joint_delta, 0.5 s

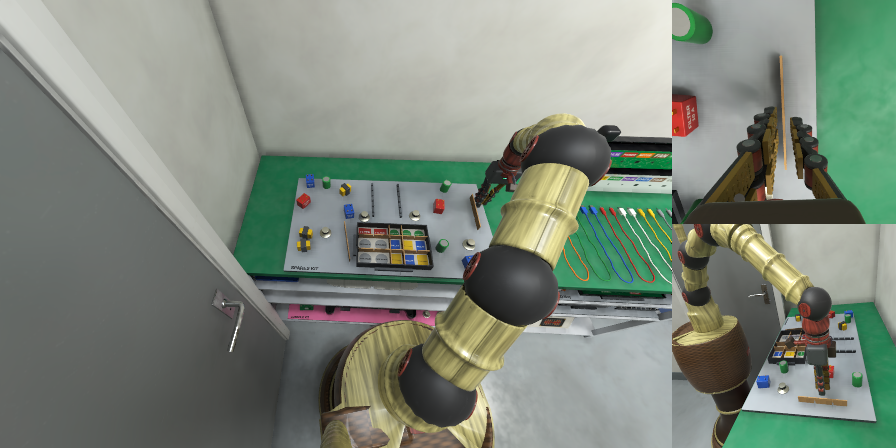R joints 42 38 23 65 0 53 -28, 568 -475 940, 0 0 -100, -24 -97 0, 14. Torso joints 258. Base. Camera 48 174 1736, 53 -9 -84, -16 -99 0

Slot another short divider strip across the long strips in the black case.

R500519507494499479501500 B500500500
